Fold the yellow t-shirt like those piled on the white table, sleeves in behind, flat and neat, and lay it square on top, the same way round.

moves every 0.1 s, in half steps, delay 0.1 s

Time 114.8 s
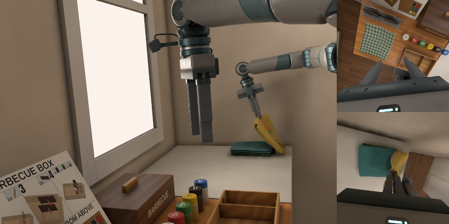C507 R611572680525596490592473470004e677499666 L515537431501600499486501599080e570477367

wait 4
R500496497
hold
hold
R498498499500500497500
R496500499
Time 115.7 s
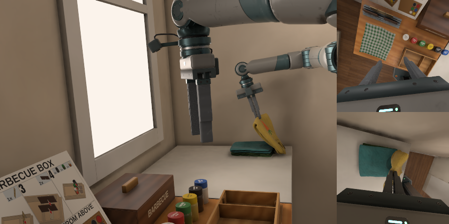C507 R611572680525596490592473470004e677500666 L515537431501600499486501599080e570477367

R486504502499500494500
R478508506498500493500
R468514508497500490500
R461518511497500488500
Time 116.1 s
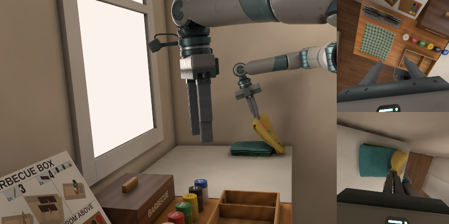C507 R609574681528595489591470470004e671500667 L515537431500600499486501599080e570477367

R456522511495498486500
R456524511497498485500
R456526511497498485500
R457528513498500486500
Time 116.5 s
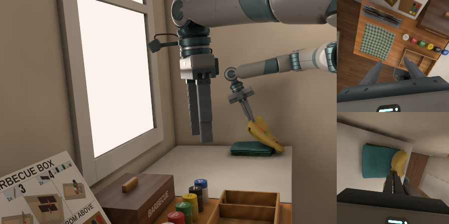C507 R602577683535593487588462472004e657503668 L515537431501600499486501599080e570477367

R459528511497500488500
R460530512497500490500
R461532511497500490500e419516488
R461534511497500490500e417516484
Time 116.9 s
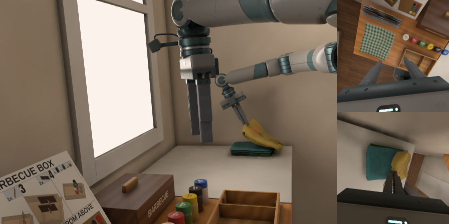C507 R595582685542590485585456473004e644506666 L515537431501600499486501599080e570477367

R463534509497500490500
R465536509497498490500
R471534508
R475528506499498494500
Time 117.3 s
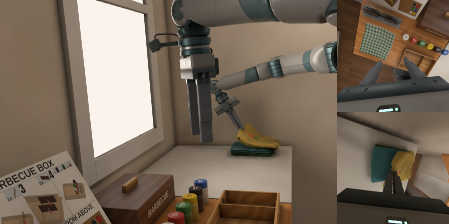C507 R589588687546587482583450474004e632509664 L515537431501600499486501599080e570477367

R484520505
R490512503500500497500
R494506501
hold
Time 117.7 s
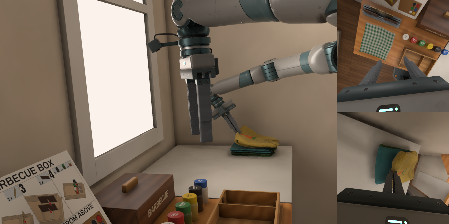C507 R586592688548586482582448474004e626511662 L515537431501600499486501599080e570477367

hold
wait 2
R500498497
R496500499
R492504501500500497500
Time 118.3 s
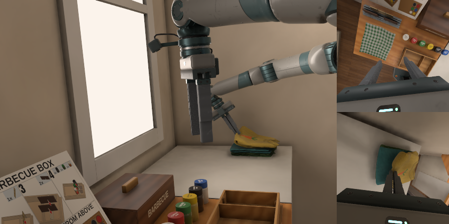C507 R586593688549586482582448474004e626512662 L515537431501600499486501599080e570477367

R486510505
R484514505498500496500
R481518505
R484520505500500497500
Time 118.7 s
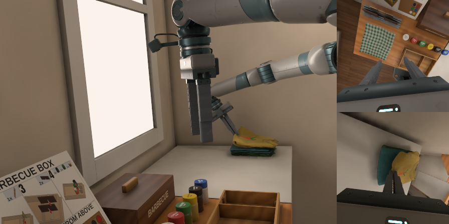C507 R583595689550585481581447475004e619514659 L515537431501600499486501599080e570477367

R485520503501500496500
R488522503
R489522504500500497500
R492524501500500497500
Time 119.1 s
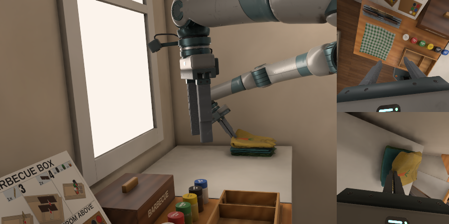C507 R580599690552584481580445475004e612518655 L515537431501600499486501599080e570477367

R494522501
R496518499
R498512499
hold
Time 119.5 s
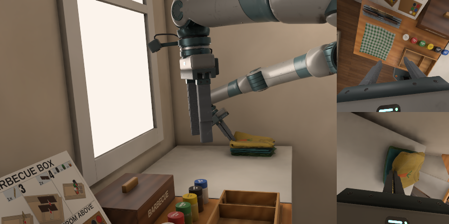C507 R579602691552583481579444475004e607521652 L515537431501600499486501599080e570477367

R501502498
R501500498500500500500
hold
R502498497
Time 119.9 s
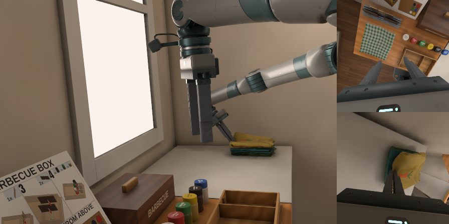C507 R579603691552583481579444475004e606522651 L515537431500600499486501599080e570477367

hold
hold
R502496497500500500522
hold
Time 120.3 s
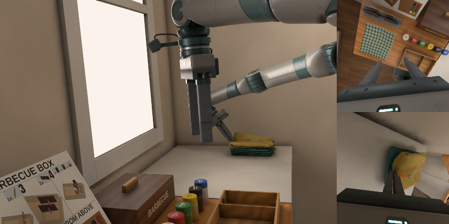C507 R579603691552583481579444475019e606522651 L515537431501600499486501599080e570477367

hold
hold
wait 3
R501492498500500503500
R498488499502500507500
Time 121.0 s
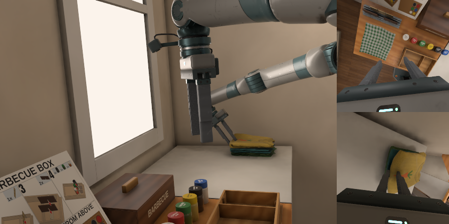C507 R579603691552583481579444475026e606522651 L515537431501600499486501599080e570477367

R494476501504500511500
R493468500507500518500
R494456501509500525500
R498448499510500530500e604444555
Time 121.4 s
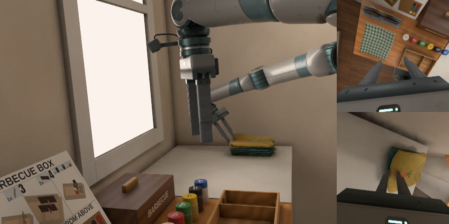C507 R577599691546587483583451474026e615516657 L515537431501600499486501599080e570477367

R507442498512502534500e620444554
R515440494513502535500e630446547
R523440490512502537500
R530442488512502537500
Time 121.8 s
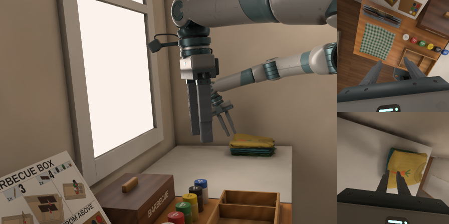C507 R579590691529595490590469470026e636507665 L515537431501600499486501599080e570478367

R534444486512502537500
R537448485510502536500
R539452485510500530500
R542456484507500523500
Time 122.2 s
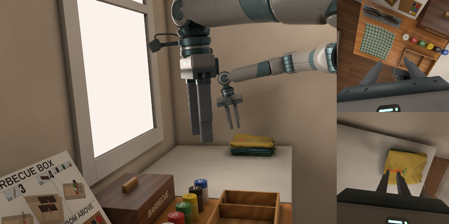C507 R584582689510599497594489468026e658503668 L515537431501600499486501599080e570478367

R541464486505500516500
R538472486503500512500
R530480488503500510500
R522486491
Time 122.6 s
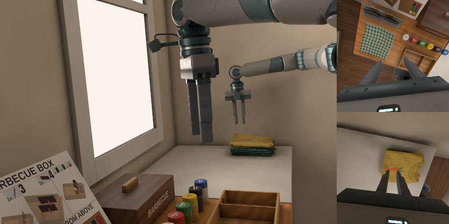C507 R590578687502600500595498468026e671501667 L515537431501600499486501599080e570478367

R515490494
R508494496
hold
hold
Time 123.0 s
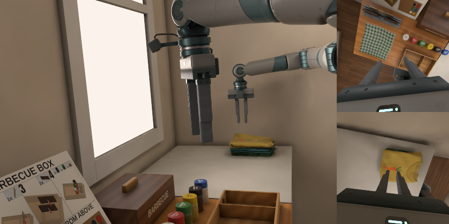C507 R591577687501600500595500468026e673500667 L515537431501600499486501599080e570478367

R508500503500500500540
R513504510502500501540
R523512520503500500540
R531520529507500498540
R536530535510500497540
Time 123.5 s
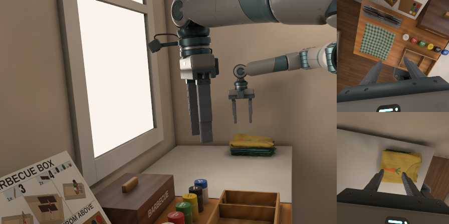C507 R593578689501600501595500468082e675500666 L515537431501600499486501599080e570478367

R536536538510500497525
R535542537510500497500
R533546533508500499500
R526550528507500498500
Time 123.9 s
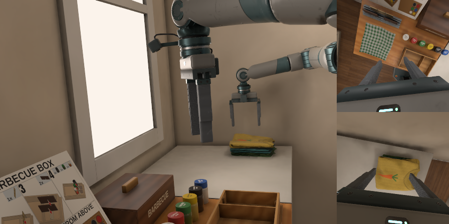C507 R599584695502600506595500468122e677500666 L515537431501600499486501599080e570478367

R523554523
R518556516
R515554514
R511544509
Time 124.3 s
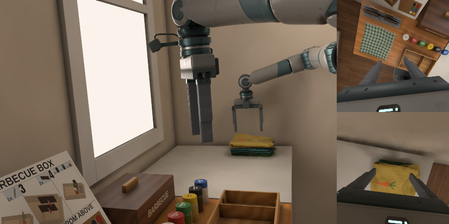C507 R602593699503600508595499468122e676500666 L515537431501600499486501599080e570478367

R506532505
hold
hold
R501500498
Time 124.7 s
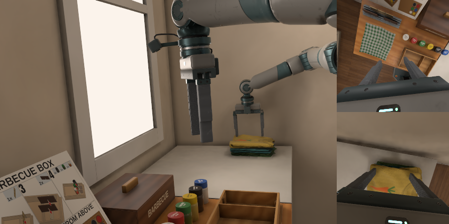C507 R603599700503600508595499468122e675501666 L515537431501600499486501599080e570478367

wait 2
R501498498
R501500498
R501504498
R501504498
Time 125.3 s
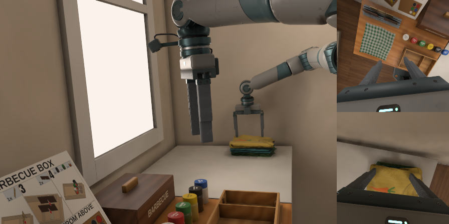C507 R603600700503600508595499468122e675501666 L515537431501600499486501599080e570478367

R501506498
R501504498
R501506498
R501504498
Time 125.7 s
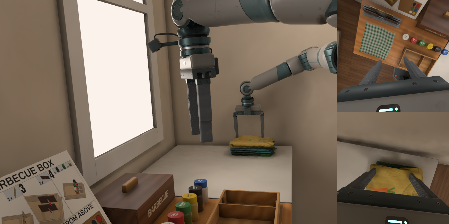C507 R603601700503600508595500468122e675501667 L515537431501600499486501599080e570478367

R503504500
R504504498
R504504498
R501506498
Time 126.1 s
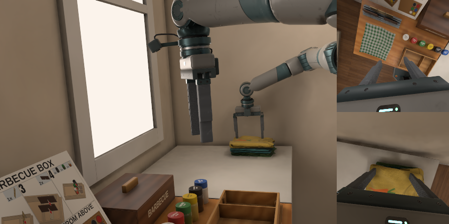C507 R603602700503600508595500468122e674501667 L515537431501600499486501599080e570478367

R501506498
R501506498
R503506500
R503504500
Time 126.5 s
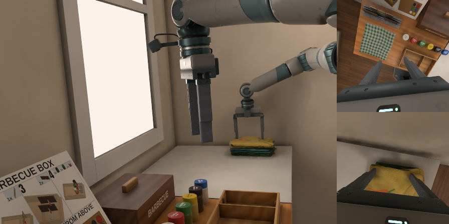C507 R603603700503600508595500468122e674501667 L515537431501600499486501599080e570478367

R503506500
R503506500
hold
hold
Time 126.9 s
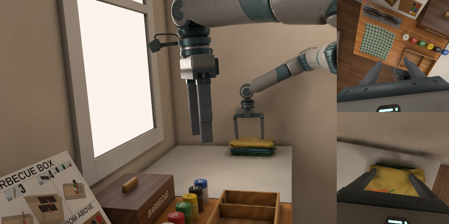C507 R603604700503600508595500468122e673502667 L515537431501600499486501599080e570478367

hold
R503502500500500500500
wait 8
R502494497
R502484497497500500500
R502468497
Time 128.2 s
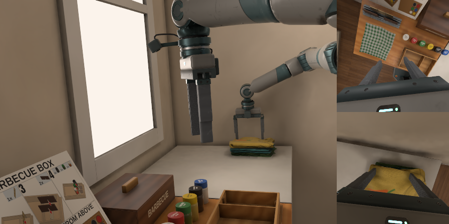C507 R603603700503600508595500468122e674501667 L515537431501600499486501599080e570478367

R501454496494500501500
R499446492493500502500
R495444486493500502500
R492448474
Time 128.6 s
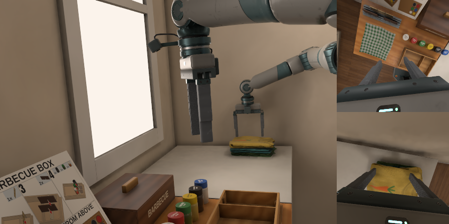C507 R603596700502600504595500468122e676500666 L515537431501600499486501599080e570478367

R485454461
R479466449
R475478443
R475490443
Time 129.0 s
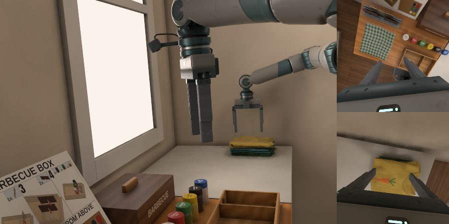C507 R600591693501600504595500468122e677500666 L515537431501600499486501599080e570478367

R477498447
R483502457
R489504469
R495504481
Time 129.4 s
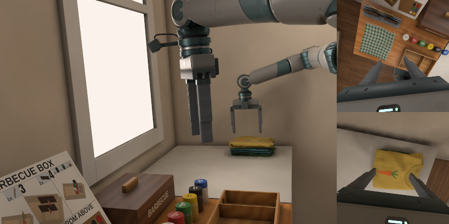C507 R596591686502600504595500468122e676500666 L515537431501600499486501599080e570478367

hold
R499500494
hold
hold
hold
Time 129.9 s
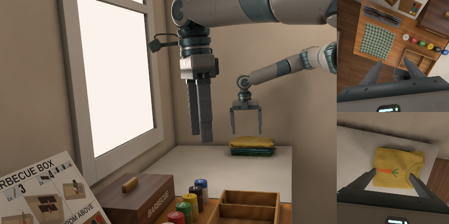C507 R596591685502600503595500468122e675500666 L515537431501600499486501599080e570478367

R515494517503500500493
R526492535
R540494556
R545498563502500501493
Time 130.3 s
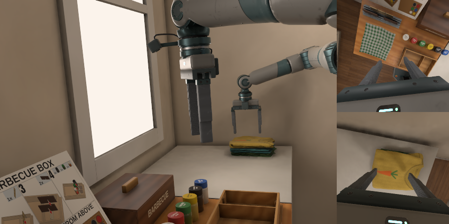C507 R598591689502600504595500468115e677500666 L515537431501600499486501599080e570478367

R542504557
R530512543502500501493
R519532525
R509552512501500498493
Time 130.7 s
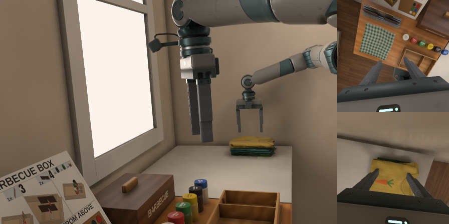C507 R604593697501600505595500468101e679499666 L515537431500600499486501599080e570478367

R505560504
R501554498500500500493
R501538498
R502522497502500501493
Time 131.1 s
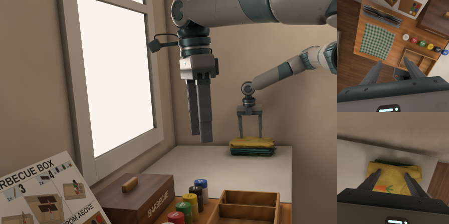C507 R604602698502600504595500468087e676500666 L515537431501600499486501599080e570478367

R502510497
R502500497500500500493
R501484498500500500500
R501466498500500500493
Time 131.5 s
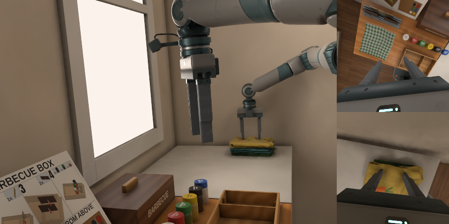C507 R604603698502600505595500468074e676500666 L515537431501600499486501599080e570478367

R500444490
R500432480500500500493
R497436455
R492454431500500500493e520498497
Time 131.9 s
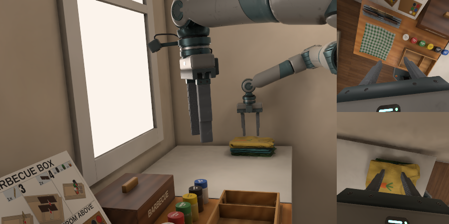C507 R604594695501600505595500468060e679498666 L515537431501600499486501599080e570478367

R489478416
R488500417500500500493
R492528438
R497550465498500499493
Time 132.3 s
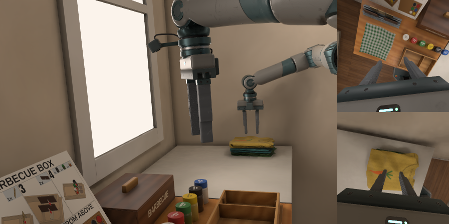C507 R602593683501600505595500468046e681499665 L515537431501600499486501599080e570478367

R499556484
R502550494
R502534497
R501522498502500501497
